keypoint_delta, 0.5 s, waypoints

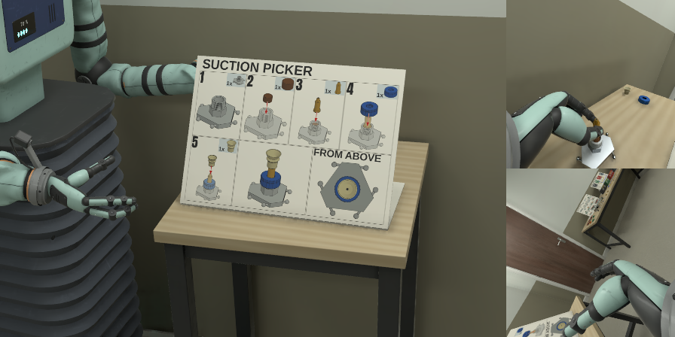R -249 635 1228, 90 -10 41, 42 40 -82, 81, tips 13 -10 103, 18 89 104, 3 90 105. L 21 762 1721, 56 71 -43, -61 0 -80, 0, tips 15 -30 104, 15 -49 105, 6 -37 53. Base. Camera 827, -2 45 89, 100 5 0

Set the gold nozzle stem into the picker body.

R500500500500500500500500500 L498507495503504509497503502t502485494i501515494 B500500499
